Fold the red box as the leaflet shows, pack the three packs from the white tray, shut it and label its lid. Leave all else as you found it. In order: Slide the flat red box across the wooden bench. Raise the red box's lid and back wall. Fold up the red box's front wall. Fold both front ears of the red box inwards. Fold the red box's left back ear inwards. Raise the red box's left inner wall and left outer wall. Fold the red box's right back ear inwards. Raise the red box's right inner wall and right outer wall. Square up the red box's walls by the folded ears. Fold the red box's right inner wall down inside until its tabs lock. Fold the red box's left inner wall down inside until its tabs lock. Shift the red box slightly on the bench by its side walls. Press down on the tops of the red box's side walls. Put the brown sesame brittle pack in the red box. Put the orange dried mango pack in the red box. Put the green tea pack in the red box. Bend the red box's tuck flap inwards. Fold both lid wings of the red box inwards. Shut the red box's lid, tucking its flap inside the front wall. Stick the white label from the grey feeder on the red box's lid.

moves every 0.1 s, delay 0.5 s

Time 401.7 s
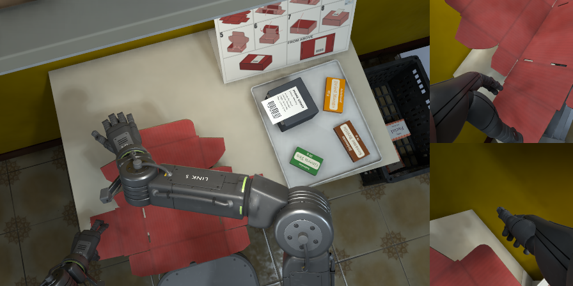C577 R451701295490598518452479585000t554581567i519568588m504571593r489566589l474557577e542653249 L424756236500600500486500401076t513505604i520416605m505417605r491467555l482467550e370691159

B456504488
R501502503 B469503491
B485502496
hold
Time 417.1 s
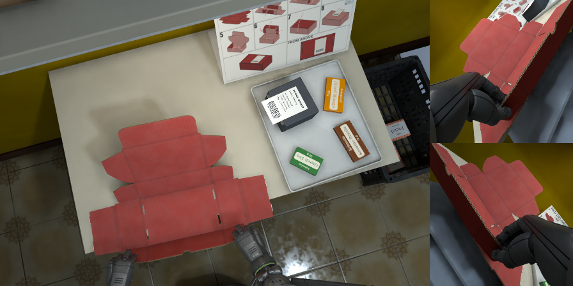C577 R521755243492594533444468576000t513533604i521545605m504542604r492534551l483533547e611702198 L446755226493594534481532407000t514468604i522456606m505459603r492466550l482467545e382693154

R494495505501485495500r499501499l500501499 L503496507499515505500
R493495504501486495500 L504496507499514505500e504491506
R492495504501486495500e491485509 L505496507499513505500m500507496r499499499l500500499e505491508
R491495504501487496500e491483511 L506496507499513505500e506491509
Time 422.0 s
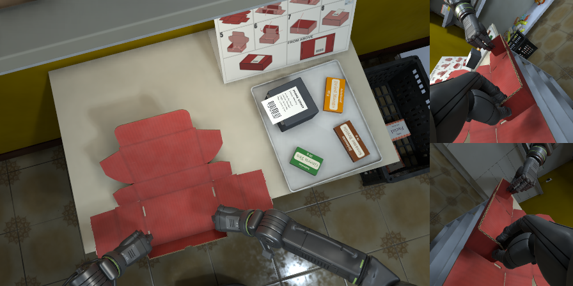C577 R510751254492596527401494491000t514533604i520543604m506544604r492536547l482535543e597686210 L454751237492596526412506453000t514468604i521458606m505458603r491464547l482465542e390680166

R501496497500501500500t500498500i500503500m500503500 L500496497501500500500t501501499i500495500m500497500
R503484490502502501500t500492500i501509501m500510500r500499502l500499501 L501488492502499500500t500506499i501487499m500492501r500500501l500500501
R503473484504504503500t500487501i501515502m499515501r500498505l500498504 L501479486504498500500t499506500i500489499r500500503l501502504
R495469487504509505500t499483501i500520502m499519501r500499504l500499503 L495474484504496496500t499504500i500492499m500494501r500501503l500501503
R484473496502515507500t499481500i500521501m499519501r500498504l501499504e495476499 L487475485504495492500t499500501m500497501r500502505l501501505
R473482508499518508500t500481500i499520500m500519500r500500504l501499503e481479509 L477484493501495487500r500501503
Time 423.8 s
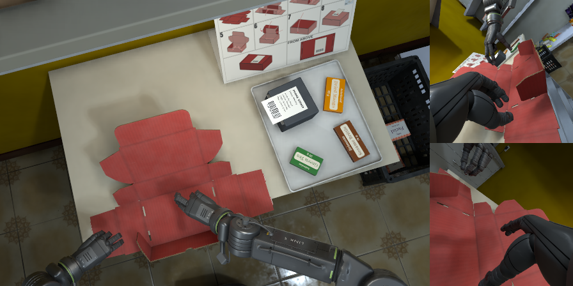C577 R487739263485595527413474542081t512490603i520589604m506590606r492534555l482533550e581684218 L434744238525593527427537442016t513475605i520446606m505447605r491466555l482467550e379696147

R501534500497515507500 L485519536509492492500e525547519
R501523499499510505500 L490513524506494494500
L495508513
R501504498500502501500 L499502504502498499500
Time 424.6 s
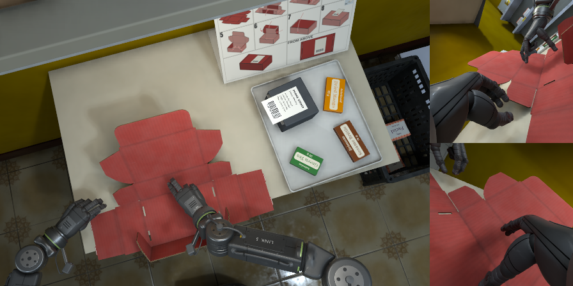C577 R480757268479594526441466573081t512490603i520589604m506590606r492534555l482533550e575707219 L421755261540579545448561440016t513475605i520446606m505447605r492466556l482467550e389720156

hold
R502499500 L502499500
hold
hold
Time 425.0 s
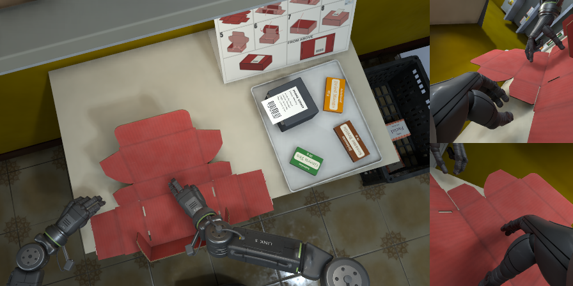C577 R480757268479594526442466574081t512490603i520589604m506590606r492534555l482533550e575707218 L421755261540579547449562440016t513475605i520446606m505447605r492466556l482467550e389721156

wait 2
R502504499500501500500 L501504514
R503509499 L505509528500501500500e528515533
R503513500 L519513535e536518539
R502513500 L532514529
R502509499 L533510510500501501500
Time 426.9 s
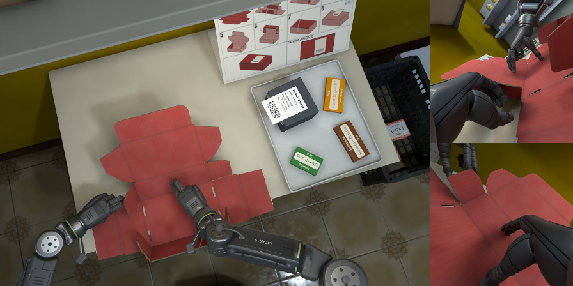C577 R481760268480595525442468575081t512491604i520589604m506590605r492534555l482533550e574709218 L436756261538588529429548449016t513475605i520447605m505447605r492466556l482467550e395720166

Rt503496499 L521493503492512518500i499500500
Rt504495499 L525495507493511518500
L528497510493509518500m501499501e534478532
L528500514495506514500e536483529
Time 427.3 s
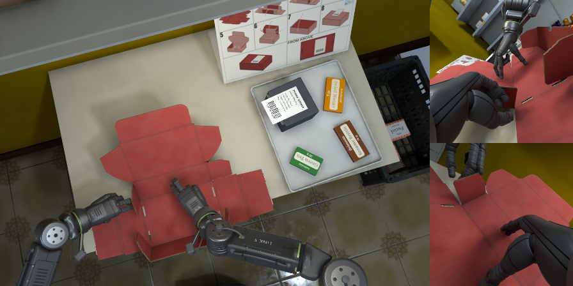C577 R481760268480595525442468575081t512491604i520589604m505590605r492534555l482533550e574709218 L441753259526596514415529457016t513475605i520446606m505447605r492466556l482467550e398712173

Rt504495498 L525503516497503509500
Rm501500500 L519505516
Rt503494498 L514507514
L508505509
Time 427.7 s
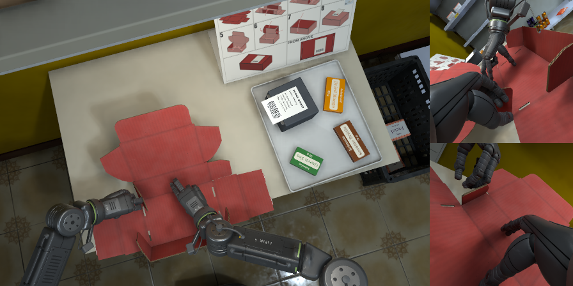C577 R481760268480595525442468575081t512491604i520589604m505590605r492534555l482533550e574709218 L447752260508600503406508467016t513475605i520446606m505447605r492466556l482467550e406705182

Lm499499500
hold
Rt503493497
hold
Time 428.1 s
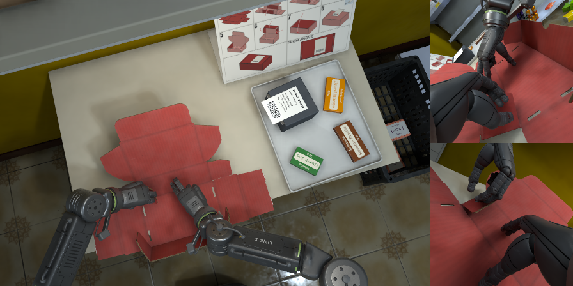C577 R481760268480595525442468575081t513491603i520589604m505590605r492534555l482533550e574709218 L454754266500600500405500470016t513475605i520446606m506447606r492466556l482467550e416703189

hold
hold
hold
Rt503493497 L500500500
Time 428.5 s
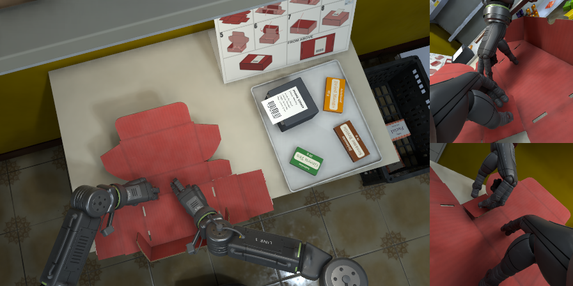C577 R481760268480595525442468575081t513491604i520589604m506590605r492534555l482533550e574709218 L455754267500600500405500469016t513475605i520446606m505446605r492466556l482467550e418703190

Rt504494497
Rt504495497 Lm500499500
L500500499
Rt504495498
Rt504494498
Rt503494498
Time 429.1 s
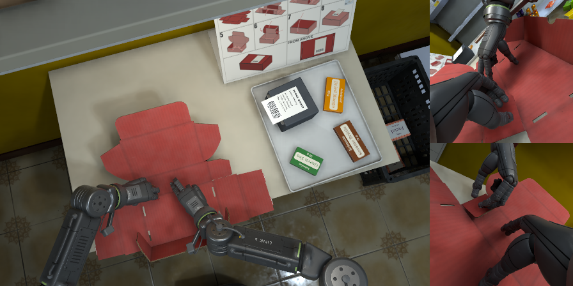C577 R481761268480595525442468575081t513491603i520589604m506590605r492534555l482533550e574709218 L455754267500600500405500469017t513475605i520446606m505446605r492466556l482467550e418703190

L496498495t500505500i500495500m501494500
L488494487501499498500t500510500i500490500m501487500
L478492480502497494500t500515500i500485500m501479499
L470494476504495488500m500481499
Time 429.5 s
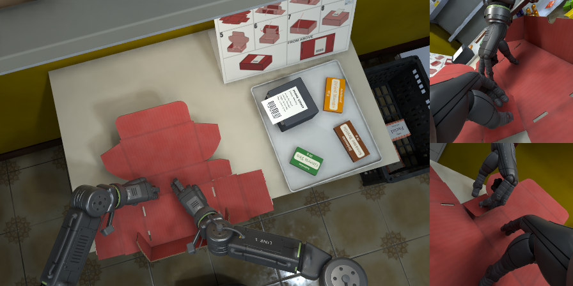C577 R481761268480595525442467575081t513491602i520589604m506590605r492534555l482533550e574709218 L455754267500600500405500469017t513475605i520446606m505446605r492466556l482467550e417703190

Rt502494498 L463498471505493484500m500486499
L458502463506493484500m499493499e449516451
L456504454505494485500m499503501e449512442
L456506447505495487500m499508501
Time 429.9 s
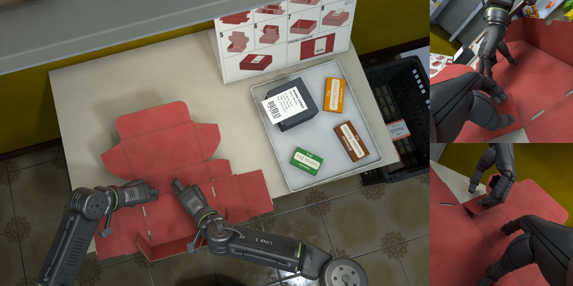C577 R481761268479595525442467575081t514491602i520589604m506590605r492534555l482533550e574709218 L452753264502600501405502468035t513484605i520437606m506435605r492466556l482467550e412703187

L459505447506496486500
L464503453507495483500
L469500460509494481500
L472499466510493479500
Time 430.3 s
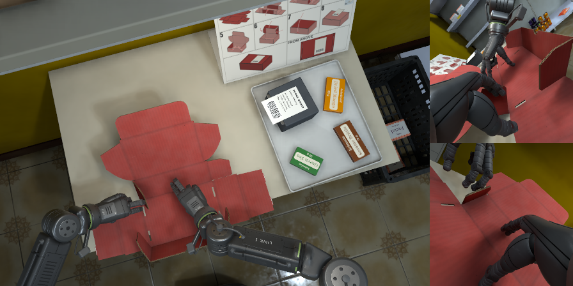C577 R481761268480595525442467575081t513491602i520589604m506590605r492534555l482533550e574709218 L442753255516598507409518463052t513491605i520430606m506421604r492466556l482467550e399707176

L474499469510493479500
L476499471510492479500
L479507476509494481500e499520467
L485522484508496484500e507530481
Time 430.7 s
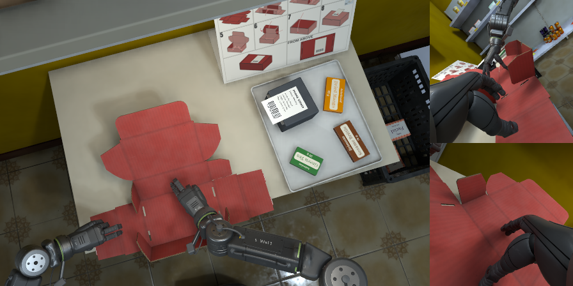C577 R481761268480595525442467575081t513491603i520589604m506590605r492534555l482533550e574709218 L428754238534592518417538460049t513491605i520430606m505429605r492466556l482467550e384711151

L494532493506498488500e513536493
L506532499505499492500e516537501
L515524503503499495500e515531503
L520514504e513524502
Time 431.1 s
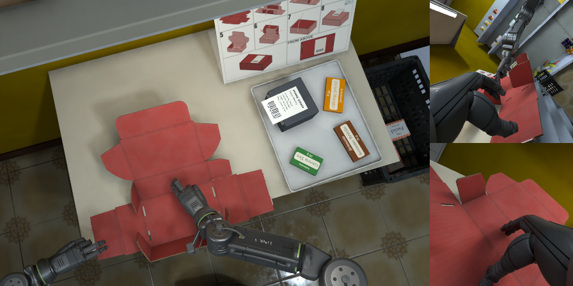C577 R481761268480595525442467575081t513491602i520589604m506590605r492534555l482533550e574709218 L421753229551580531431560459049t513491605i520430606m505430605r492466556l482467550e380715137

L517506504e509517502
L512501502
L506500501500500500500
hold
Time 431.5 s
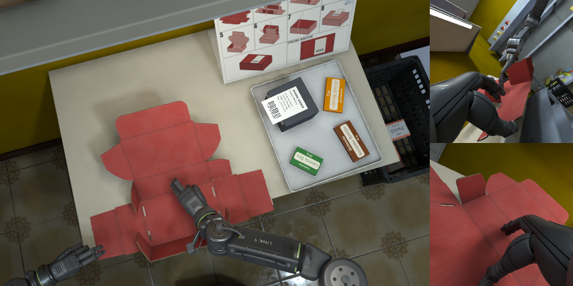C577 R481761268480595525442467575081t513490602i520589604m506590605r492534555l482533550e574709218 L421763228559571537439570462049t513491605i520430606m505430605r492466556l482467550e385726135

Lm500501500
hold
Lt500500499
hold
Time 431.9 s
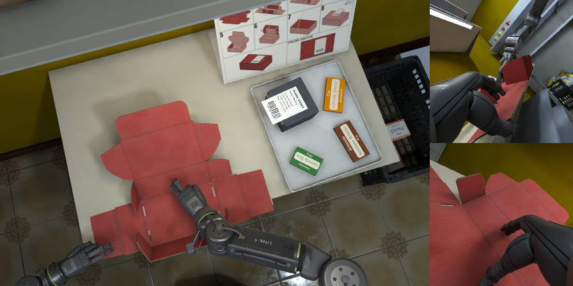C577 R481761268480595525442467575081t513490602i520589604m506590605r492534555l482533550e574709218 L425764229560571537440571462049t513491605i520430606m505430605r492466556l482467550e387730135

hold
L502499500
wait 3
L502488500t500500501
L504476501e498496497
L509460502499500502500t500499501e496494497
L516451504497500504500e494488500
L525446507495500508500
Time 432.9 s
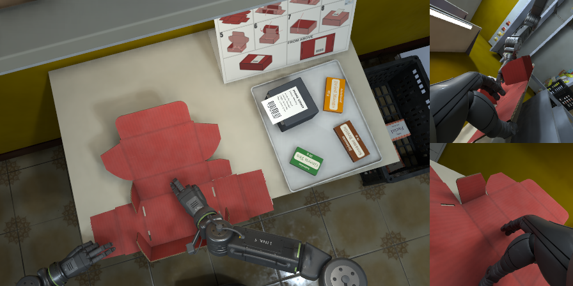C577 R481761268480595525442467575081t513490602i520589604m506590605r492534555l482533550e574709218 L425764229560571537440571462049t513491604i520430606m505430605r492466556l482467550e387731135

L533446510493500511500t500498500
L542450512492500514500t500497500
L549456514491500516500
L555463516491500516500
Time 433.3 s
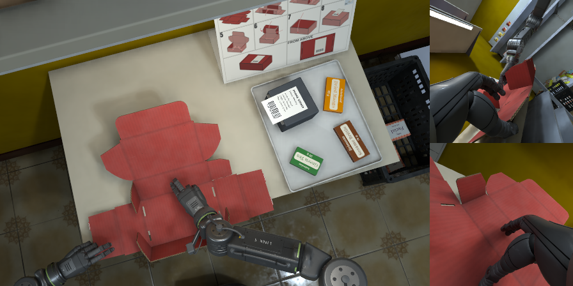C577 R481761268480595525442467575081t513490602i520589604m506590605r492534555l482533550e574709218 L427756229559572537439570462050t512493605i520430606m505430605r492466556l482467550e385728134

L558471517490500516500t501497499
L559480517491499515500t501497499
L557489516492499514500e521481553
L550496513494499511500e522487545
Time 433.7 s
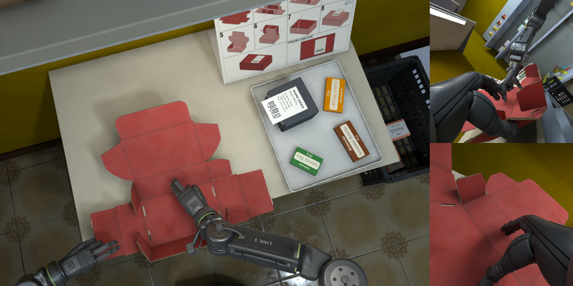C577 R481761268480595525442467575081t513490602i520589604m506590605r492534555l482533550e574709218 L435742232551580531432560458050t512492605i520430606m505430605r492466556l482467550e383722138

L541499511496500509500e520490536
L526501507t501498500
L512500503
L495499497501499499500
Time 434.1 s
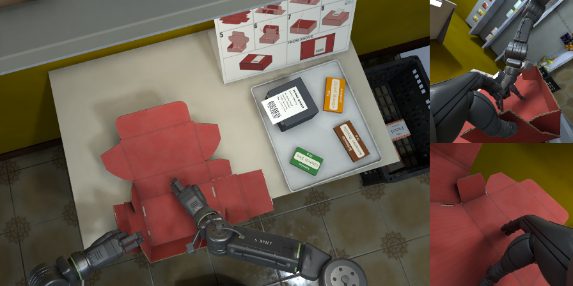C577 R481761268480595525442467575081t513490602i520589604m506590605r492534555l482533550e574709218 L455732238534592520422540452048t512491604i520430606m505430605r492466556l482467550e387713158

L479497493503499495500t501498501
L463498488505500492500
L450500485506500489500
L442506483507500488500
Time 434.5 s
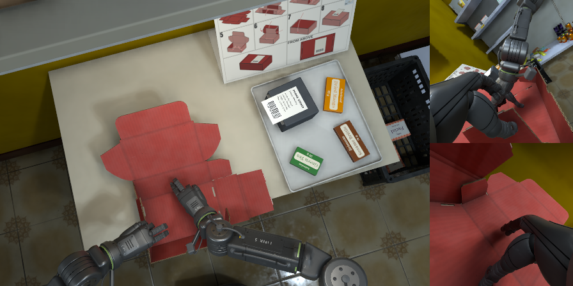C577 R481761268480595525442467575081t513490602i520589604m506590605r492534555l482533550e574709218 L467732242525596516419530450048t513491604i520430606m505430605r492466556l482467550e392711167

L438510482508500487500
L438506482508500487500t500501500
L443497483506500489500
L465485490501500498500e492491482
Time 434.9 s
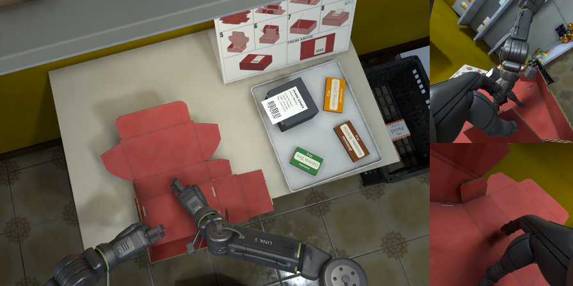C577 R481761268480595525442467575081t513490602i520589604m506590605r492534555l482533550e574709218 L460731239530593519421536451047t513490605i520430606m505430605r492466556l482467550e387712158

L490475497496501507500t499501500e496481505
L512472504491501514500
L522474507490500517500
L519482506492499513500
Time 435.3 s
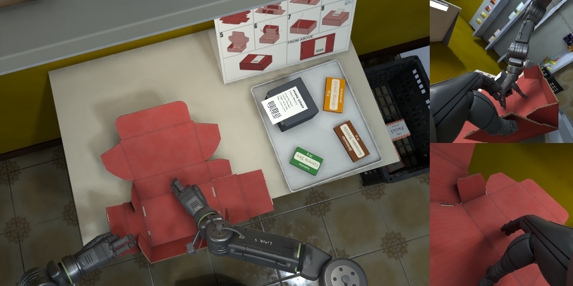C577 R481761268480595525442467575081t513490602i520589604m506590605r492534555l482533550e574709218 L441733234543586527427551454047t513490605i520430606m505430605r492466556l482467550e382715142

hold
L505496501
hold
hold
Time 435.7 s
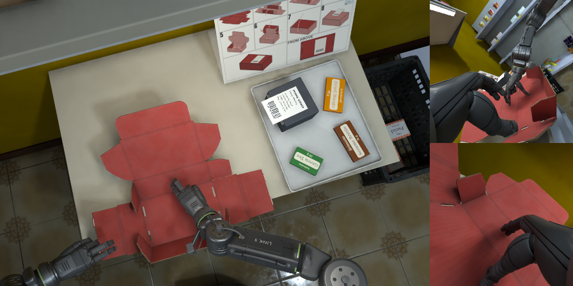C577 R481761268480595525442467575081t513490602i520589604m506590605r492534555l482533550e574709218 L437726233537590523423544453048t513491605i520430606m505430605r492466556l482467550e381709146

L501499500
R503495498501499500500t501505501i500495501m500494500 L504501503500497500500t500507500i500494500m500494500
R507477497500495500500t500512502i500489501m500489500e511479501 L510505510499492501500t500512500i500488500m500488500
R511462496500490499500i500487501m500488500 L516509516499487502500t500517499i500484499m500483500
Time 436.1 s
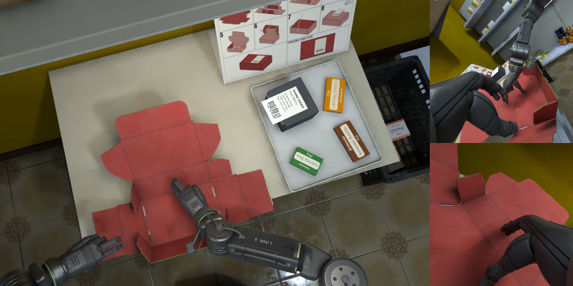C577 R481761268480595525442467575081t513490602i520589604m506590605r492534555l482533550e574709218 L440723234529594518420534450048t512491605i520430606m505430605r492466556l482467550e382707149

R516455495498484498500t499509501i500489500m500488500 L521511521499483502500t500514498m500485500
R520459493497480497500i500489500m500488500 L524513523499480502500i500493499
R524465493496478496500t500503498i500489500m500488500 L526514525499478502500i500496499
R529470495496477496500t500508500i500489500m500488500 L526515525499478502500
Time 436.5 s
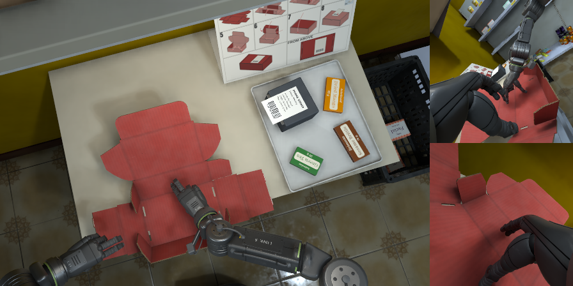C577 R481761268480595525441468574081t513493603i520586605m506587605r492534555l482533550e574709218 L440723234529594518421534449054t512494605i520427606m505428605r492466556l482467550e382707150

R537473497497478497500t500512500i500488500m500488500 L526516524499478502500
R546477501498479499500t500512500i500488500m500488500 L526516523500478501500
R555482503499479500500t500510500i500494500m500494500 L526516522501477501500
R561491506500479502500t500510500i500495500m500495500 L527517521502477500500
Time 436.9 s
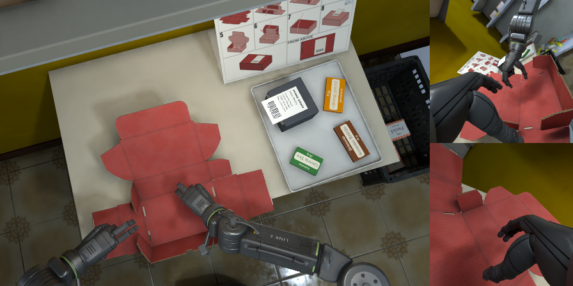C577 R486748266479596520428471564055t513504605i520571606m506571605r492534555l482533550e580697218 L446727242523595521431531434081t512509603i520413605m505411605r492466556l482467550e384708154

R563499511501481504500t500504499i499496499m500497499e533536480 L527517521503477500500
R556509520503485509500t501515496i499490497m499490497r500500498l500500498e522538485 L527520520504477499500
R543520532505491514500t500503500i500500499m500499500r500499500l501500500 L528524520504477499500
R530529541506496519500t500508498i500498499m500497499r500500499l500500499 L527531520504479499500e536526523
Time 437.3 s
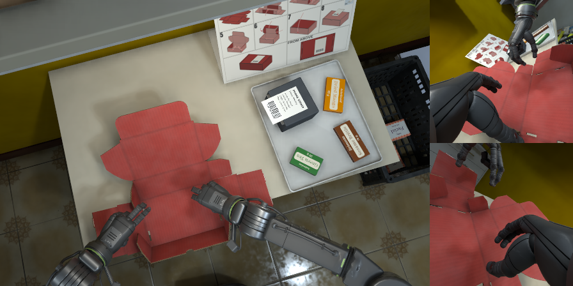C577 R498740266479597512414476545028t513516605i520556606m506557606r492534555l482533550e588683215 L454732250516596524449528419081t512510603i520411604m505410605r492466556l482467550e389709162

R521535546507500521500t499495502i500505502m500505502r500500501l500500501e477559505 L526539520503483499500
R517537547507503522500t500497501i500503501m500503501e465562507 L521542517502487500500
R515537546507504521500e450559510 L516542512
R512532535505504517500e450545510 L510533506
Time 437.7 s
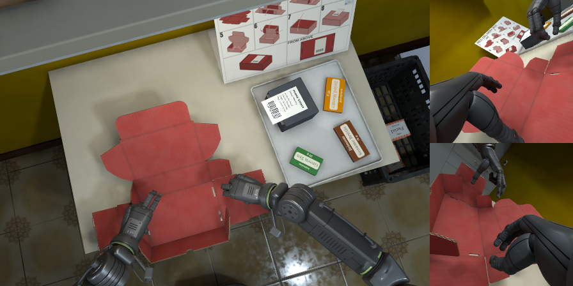C577 R518741272470595508409469526008t513528603i520549604m505549604r492534554l482533549e600697208 L464739258508595530474531409081t512510603i520411604m505410605r492466556l482467550e399717172

R507522519503503511500 L505520502501499500500
L502509500
hold
hold
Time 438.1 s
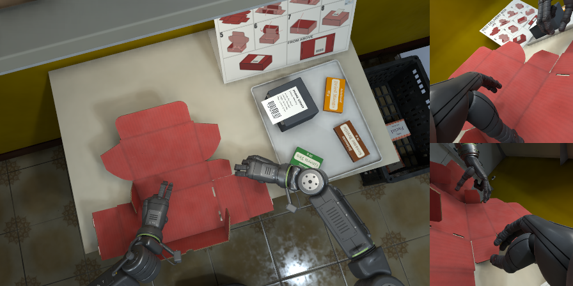C577 R523750286451586514417449523015t513525604i520553605m505553605r492534555l482533550e595710209 L470750264504594533488533406081t512510603i520411604m505410605r492466556l482467550e408723177

R499500499
hold
hold
hold
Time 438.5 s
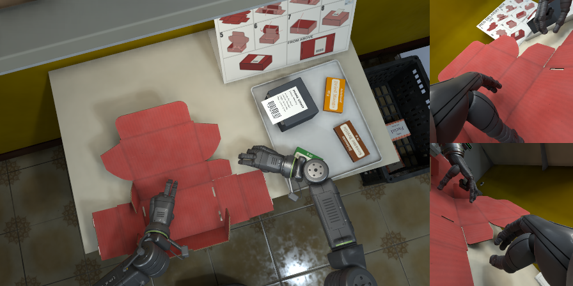C577 R525757293441579518425438523016t513525604i520554605m505553605r492534555l482533550e583722211 L472757265504594533490534406081t512510603i520411604m505410605r492466556l482467550e412728178

hold
R499499498 L498499499
R498498498 L497499498
hold
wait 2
